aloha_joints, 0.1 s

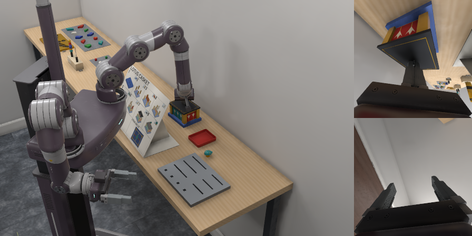R joints 62 20 47 124 -76 -89 -7, 370 -309 276, 97 24 -7, -24 97 5, 94. L joints 40 52 10 114 75 -37 -6, 274 537 85, -21 58 -78, -94 -35 -1, 4. Torso joints 839. Base. Camera 864 -1217 1238, -28 78 -56, 95 32 -2
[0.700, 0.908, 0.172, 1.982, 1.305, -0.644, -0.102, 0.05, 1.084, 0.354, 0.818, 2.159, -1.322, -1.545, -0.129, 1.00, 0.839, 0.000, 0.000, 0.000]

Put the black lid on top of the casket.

[0.698, 0.915, 0.174, 1.976, 1.301, -0.645, -0.096, 0.00, 1.084, 0.354, 0.818, 2.158, -1.321, -1.545, -0.129, 1.00, 0.839, 0.000, 0.000, 0.000]
